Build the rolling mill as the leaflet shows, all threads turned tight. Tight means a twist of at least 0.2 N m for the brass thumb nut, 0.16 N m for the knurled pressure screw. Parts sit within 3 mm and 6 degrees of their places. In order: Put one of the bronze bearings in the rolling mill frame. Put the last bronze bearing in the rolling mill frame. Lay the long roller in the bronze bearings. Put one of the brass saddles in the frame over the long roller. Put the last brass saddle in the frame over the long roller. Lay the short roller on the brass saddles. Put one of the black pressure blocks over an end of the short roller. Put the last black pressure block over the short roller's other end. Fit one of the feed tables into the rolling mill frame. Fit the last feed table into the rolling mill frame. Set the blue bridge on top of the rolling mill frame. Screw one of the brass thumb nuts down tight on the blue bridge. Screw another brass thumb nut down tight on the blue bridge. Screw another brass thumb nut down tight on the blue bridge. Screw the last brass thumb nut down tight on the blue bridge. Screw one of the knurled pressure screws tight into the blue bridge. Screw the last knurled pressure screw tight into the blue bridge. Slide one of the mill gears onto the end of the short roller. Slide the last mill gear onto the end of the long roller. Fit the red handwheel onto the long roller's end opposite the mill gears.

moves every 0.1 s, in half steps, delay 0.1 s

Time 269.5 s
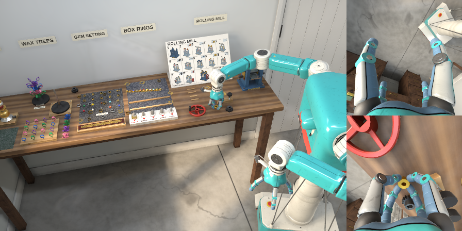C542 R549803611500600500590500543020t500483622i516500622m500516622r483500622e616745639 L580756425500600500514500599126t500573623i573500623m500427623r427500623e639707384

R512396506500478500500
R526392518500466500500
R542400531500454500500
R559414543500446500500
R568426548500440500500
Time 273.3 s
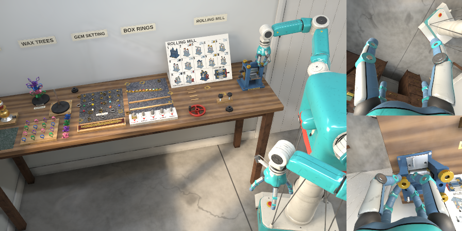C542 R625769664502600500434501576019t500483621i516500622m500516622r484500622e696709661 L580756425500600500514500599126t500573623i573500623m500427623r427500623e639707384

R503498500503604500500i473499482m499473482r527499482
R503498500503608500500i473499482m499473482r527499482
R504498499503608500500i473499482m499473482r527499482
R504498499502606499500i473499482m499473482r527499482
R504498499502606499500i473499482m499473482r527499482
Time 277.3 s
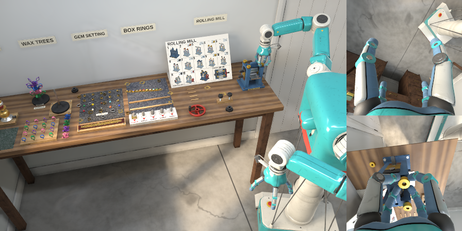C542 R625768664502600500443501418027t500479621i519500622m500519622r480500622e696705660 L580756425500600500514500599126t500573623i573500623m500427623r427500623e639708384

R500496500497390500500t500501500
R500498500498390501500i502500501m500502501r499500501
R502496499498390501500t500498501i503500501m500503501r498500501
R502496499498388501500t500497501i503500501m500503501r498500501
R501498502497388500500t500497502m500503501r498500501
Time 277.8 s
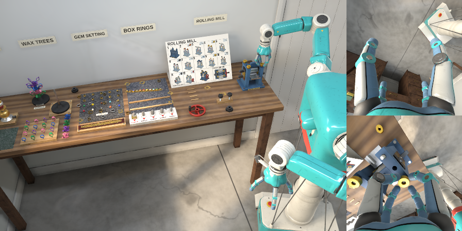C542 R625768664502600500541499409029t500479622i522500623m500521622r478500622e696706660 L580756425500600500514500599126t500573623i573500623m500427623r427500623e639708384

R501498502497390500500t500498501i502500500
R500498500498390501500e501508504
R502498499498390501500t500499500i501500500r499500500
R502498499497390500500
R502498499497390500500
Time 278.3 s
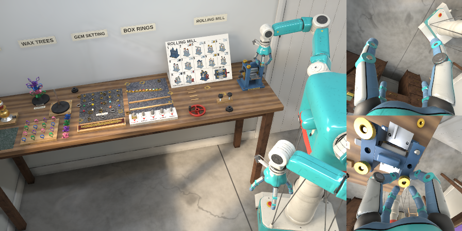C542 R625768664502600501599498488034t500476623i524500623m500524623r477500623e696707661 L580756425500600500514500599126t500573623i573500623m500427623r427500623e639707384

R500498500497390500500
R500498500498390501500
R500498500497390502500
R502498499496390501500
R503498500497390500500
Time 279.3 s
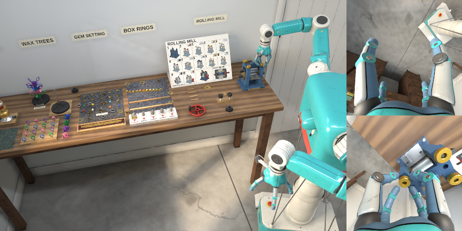C542 R625768664502600500464500593034t500476623i524500623m500524623r476500623e696708661 L580756425500600500514500599126t500573623i573500623m500427623r427500623e639707384

R500500500497390500500
R502500499498390501500
R502502499498396501500
R501500502498436501500
R500498500499476498500
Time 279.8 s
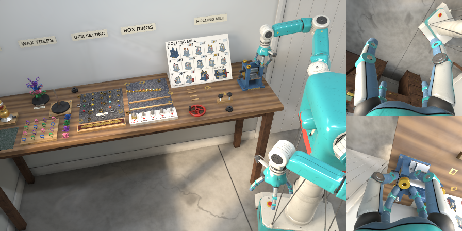C542 R625769664502600501403502523034t500476623i524500623m500524623r476500623e696708661 L580756425500600500514500599126t500573623i573500623m500427623r427500623e639707384

hold
R500498500500500500500
Rt500504500i497500500m500496500r504500500
R503498500500506500500t500505500i496500500m500495500r505500500
R502498499500510500500m500495500
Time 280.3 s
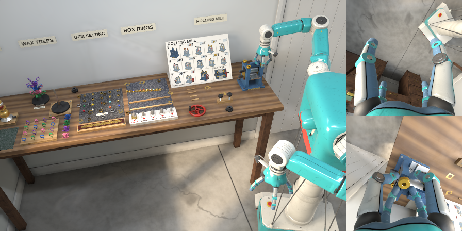C542 R625769664502600500402502519031t500478623i523500623m500522623r478500623e696708661 L580756425500600500514500599126t500573623i573500623m500427623r427500623e639707384

R502498499500518500500t500505500i496500500m500494500r505500500
R500498500501532502500t500505500i496500500m500494500r505500500
R501498502503564500500t500505500i496500500m500499499r501500500
R503498500502592499500t500499500i496500500m500500499
R502498499502604499500t500505497i494500497m500490495r508500496
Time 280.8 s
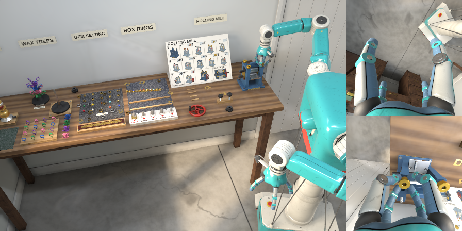C542 R625769664502600501416502554023t500483624i518500623m500519624r481500624e696708661 L580756425500600500514500599126t500573623i573500623m500427623r427500623e639707384

R500498500503608500500t500513493i483500491m500477489r520500490e501504502
R501498502503610500500t500517491i478500487m500473485r524500486
R503496500503608500500m500475486r523500487
R502496499503610500500r522500488
R502496499503610500500t500516491i478500487m500475485r523500487
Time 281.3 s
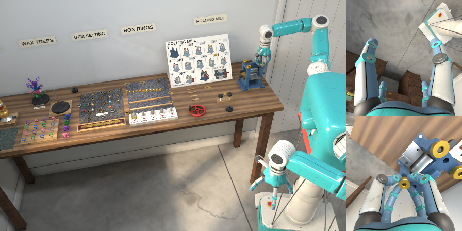C542 R625769664502600500500500600019t500484623i517500622m500517623r484500622e696708661 L580756425500600500514500599126t500573623i573500623m500427623r427500623e639707384

R503496500503608500500t500517490i476500485m500473483r524500485
R503496500502608499500
R503496500502608499500t500519489i474500483m500471481r527500483
R503496500503608500500t500521487i471500480m500468478r529500480
R503496500503608500500
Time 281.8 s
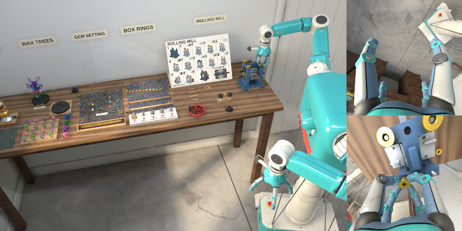C542 R625769664502600500585498553019t500484623i516500622m500517623r484500623e695707661 L580756425500600500514500599126t500573623i573500623m500427623r427500623e639707384

R502496499503608500500i472500481e501504502
R502496499502610499500m500469479
R502496499502610499500
R502496499503608498500
R502496499504608499500
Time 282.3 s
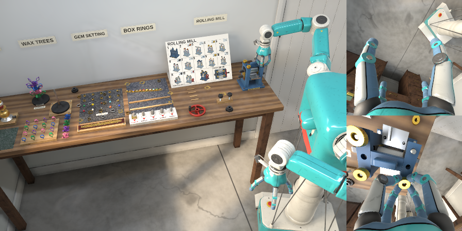C542 R625769664502600500590498456019t500484622i516500622m500516623r484500622e695707661 L580756425500600500514500599126t500573623i573500623m500427623r427500623e639708384

R502496499503608500500
R503494498503608500500
R502494499502608499500
R502496499502610499500
R502494499503610500500
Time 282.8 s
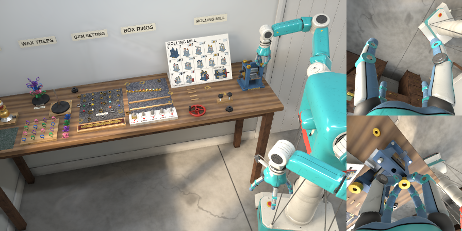C542 R625769664502600500511500401019t500484622i516500622m500516623r484500622e695706660 L580756425500600500514500599126t500573623i573500623m500427623r427500623e639708384

R502494499503608500500e501502502
R502496499502608499500
R502494499502608499500
R502494499502608499500
R502494499503602500500
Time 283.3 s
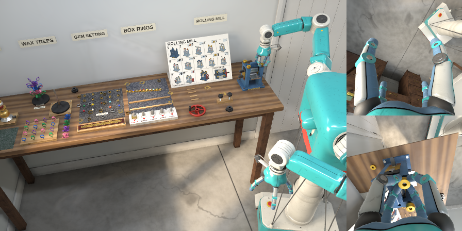C542 R625769664502600500422502438019t500484622i516500622m500516623r484500622e695705660 L580756425500600500514500599126t500573623i573500623m500427623r427500623e639707384

R502494499503564500500
R502494499502524499500
Ri471501480r529501481
hold
hold
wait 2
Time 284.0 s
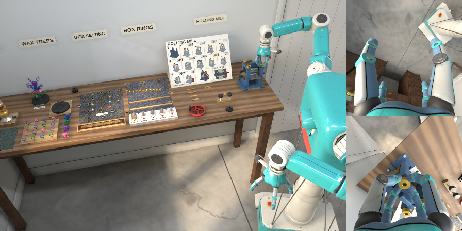C542 R625769664502600501404503472019t500484622i516500622m500517623r484500622e695705660 L580756425500600500514500599126t500573623i573500623m500427623r427500623e639707384

R502492499
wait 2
R502490499500494500500t500511494i484501491m500482491r516501492
R502490499498482501500t500501500i499500500m500499500r501500500
R502490499498446501500t500499500i501500500m500501500r499500500
R502490499497410500500t500498500i502500500m500502500r498500500
R502492499497394500500t500497499i503500499m500503499r497500499
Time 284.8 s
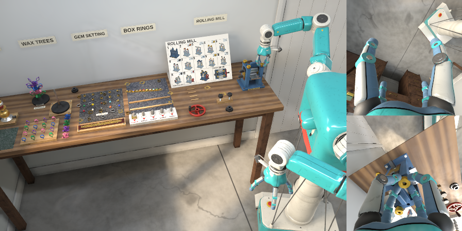C542 R625768664502600501416502446023t500482623i518500623m500519624r481500624e696705660 L580756425500600500514500599126t500573623i573500623m500427623r427500623e639707384

R502496499497390500500m500502499
R502496499497390500500i501500500
R502496499498390501500t500499500i501500500m500502500e501510504
R501498502498390501500t500499501i501500501
R501498502498390501500t500499501i502500501r499500501
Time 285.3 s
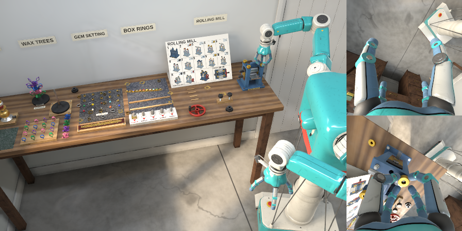C542 R625767664502600500501500400029t500479622i520500622m500522623r479500623e696706660 L580756425500600500514500599126t500573623i573500623m500427623r427500623e639707384

R502498499497390500500
R502498499497390500500t500499500
R502498499498390501500
R501498502498388501500
R501498502497388500500
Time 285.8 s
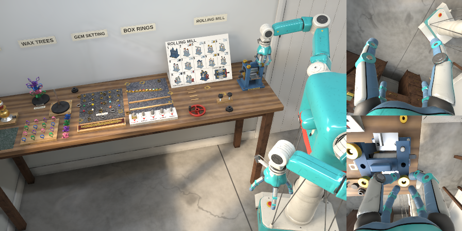C542 R625767664502600500586498449031t500478623i522500623m500522623r478500624e696706660 L580756425500600500514500599126t500573623i573500623m500427623r427500623e639707384

R500498500497390500500
R502498499498390501500
R502496499498390501500
R502496499497390500500
R500498500497390500500e501510504
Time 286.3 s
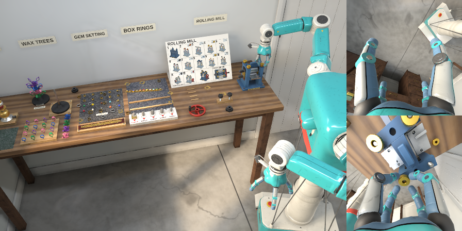C542 R625767664502600501588498548031t500478623i522500623m500522623r478500624e696707661 L580756425500600500514500599126t500573623i573500623m500427623r427500623e639707384

R500498500496390501500
R500498500497390500500
R503498500498388501500
R502498499498388501500
R500498500497390500500
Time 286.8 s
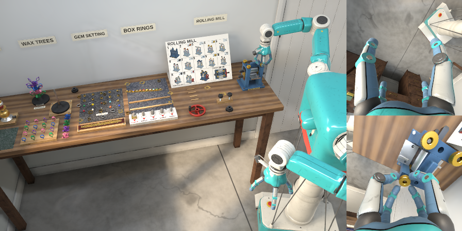C542 R625767664502600501504499600031t500478623i522500623m500522623r478500624e696708661 L580756425500600500514500599126t500573623i573500623m500427623r427500623e639707384

R500500500497390500500
R501502502497390500500
R503500500497390500500
R502500499497390500500
R500500500498398501500
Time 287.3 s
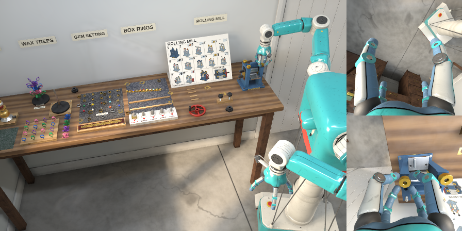C542 R625768664503600500417502555031t500478623i522500623m500522623r478500624e696708661 L580756425500600500514500599126t500573623i573500623m500427623r427500623e639707384

R500500500498436501500
R502498499498476501500
hold
R500498500500500500500
Rt500504500i496500500m500496500r505500500
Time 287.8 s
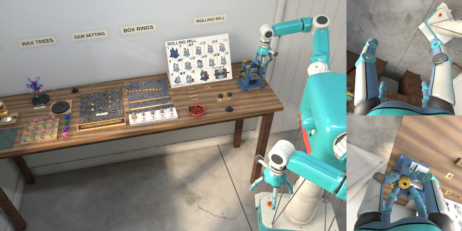C542 R625768664502600500402502519031t500478623i522500623m500522623r478500624e696708661 L580756425500600500514500599126t500573623i573500623m500427623r427500623e639707384

R500498500500504500500t500505500i495500500m500495500r506500500
R503496500500510500500t500505500i495500500m500495500r506500500
R503496500500520500500t500505500i494500500m500494500
R502498499502534499500t500505500i494500500m500499500r501500499
R502498499502562499500t500504498i493500497m500492497r509500496e500506503
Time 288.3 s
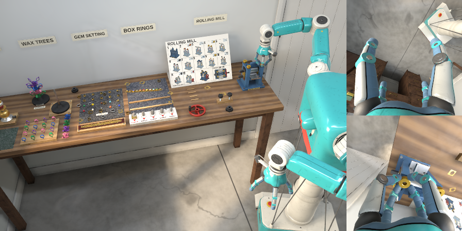C542 R625768664502600500405502530022t500483624i518500624m500519624r482500624e696708661 L580756425500600500514500599126t500573623i573500623m500427623r427500623e639707384

R500498500503592500500t500512493i481500489m500480489r522500488
R501498502503606500500t500516491i477500485m500474485r527500485
R503498500503608500500t500515491m500476486r525500486
R503496500502608499500r524500486
R503496500502608499500t500517490i475500484m500474484r526500484
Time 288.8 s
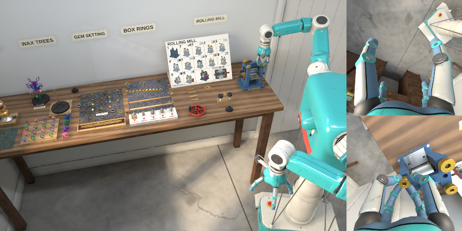C542 R625768664502600501462500592019t500485623i516500623m500517623r484500623e696708661 L580756425500600500514500599126t500573623i573500623m500427623r427500623e639707384

R503496500503608500500t500518489i472500481m500471481r529500481
R503496500503610500500t500520487i470500479m500469479r531500478
R503496500503608500500
R503496500503608500500e501504502
R503496500502610499500
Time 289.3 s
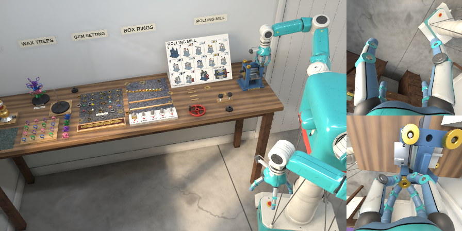C542 R625769664502600500557499582019t500485622i516500623m500517623r484500623e696707661 L580756425500600500514500599126t500573623i573500623m500427623r427500623e639707384

R503496500502608499500
R504496499503608498500
R504496499504610499500
R504496499503610500500
R504496499503608500500
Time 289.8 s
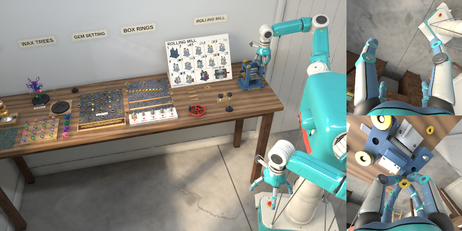C542 R625769664502600501600498494019t500485622i516500623m500517623r484500623e695707661 L580756425500600500514500599126t500573623i573500623m500427623r427500623e639707384

R504496499502608499500
R504494499502610499500
R504494499502610499500
R503496498503608500500
R503496498503608500500e503502500
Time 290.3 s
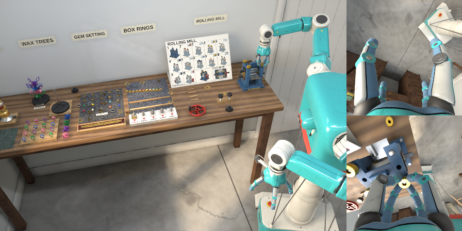C542 R625769665502600500548499412019t500485622i516500623m500517623r484500623e695706660 L580756425500600500514500599126t500573623i573500623m500427623r427500623e639707384

R503494498502608499500
R503494498502608499500
R503494498502608499500
R503494498502608499500
R503494498502610499500
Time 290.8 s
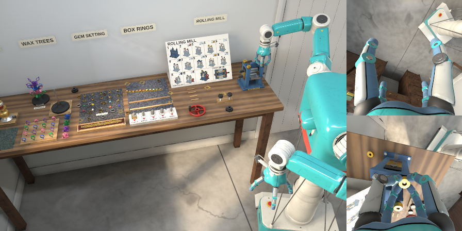C542 R625769665502600500452501412019t500485622i516500623m500517623r484500623e696706660 L580756425500600500514500599126t500573623i573500623m500427623r427500623e639707384

R503494498503608500500
R502494499503602500500
R502494499502564499500
hold
R502494499500504500500
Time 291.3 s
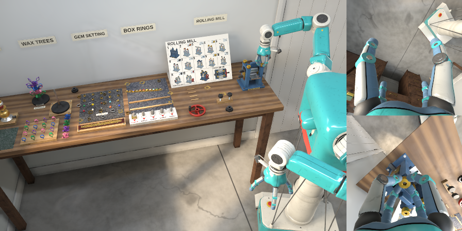C542 R625769664502600500404502472019t500485622i516500623m500517623r484500623e695704659 L580756425500600500514500599126t500573623i573500623m500427623r427500623e639707384

hold
hold
R502494499500494500500t500515492i476500485m500475485r524500486
R502492499500482500500t500505497i491500496m500491496r509500496
R502492499499446498500t500499500i501500500m500501500r499500500
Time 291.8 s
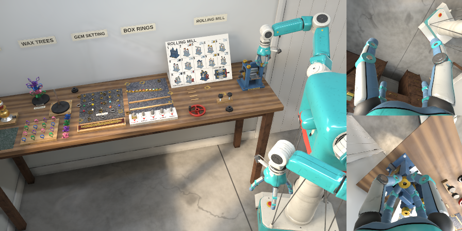C542 R625769664502600501405502470019t500484622i516500623m500517623r484500623e695704659 L580756425500600500514500599126t500573623i573500623m500427623r427500623e639707384

R502492499497410500500t500498500i502500500m500502500r498500500e501510504
R502492499497394500500t500497500i503500500m500503500r498500500e502510506
R502494499498390501500t500497499i503500499m500503499r497500499
R500496500497390500500i503500500
R500498500497390500500t500499500m500502500r498500499
